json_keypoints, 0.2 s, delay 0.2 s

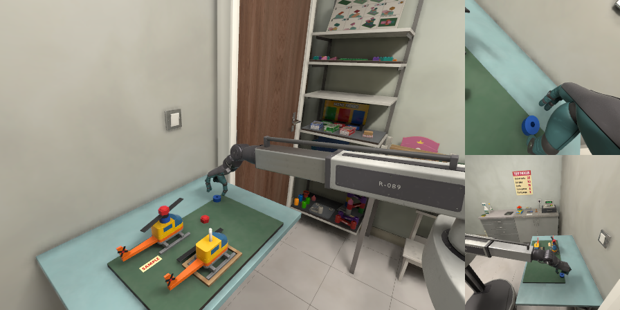R 848 -185 64, 0 0 -100, 100 -2 0, 59, tips 15 10 122, 24 84 123, 6 85 123, -9 31 78, -18 32 70. Base. Camera 351 610 613, 43 -82 -37, -88 -47 2
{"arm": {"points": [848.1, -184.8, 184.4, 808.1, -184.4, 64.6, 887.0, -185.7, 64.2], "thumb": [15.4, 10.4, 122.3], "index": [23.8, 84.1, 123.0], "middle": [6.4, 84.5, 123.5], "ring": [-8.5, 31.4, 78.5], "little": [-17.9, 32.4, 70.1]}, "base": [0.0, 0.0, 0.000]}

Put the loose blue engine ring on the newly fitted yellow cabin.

{"arm": {"points": [846.9, -184.8, 163.6, 811.4, -184.6, 43.5, 882.9, -185.3, 43.7], "thumb": [15.5, 15.1, 121.7], "index": [23.8, 80.5, 123.0], "middle": [6.3, 79.1, 122.5], "ring": [-8.4, 31.0, 77.2], "little": [-17.5, 32.0, 71.0]}, "base": [0.1, 0.0, 0.000]}
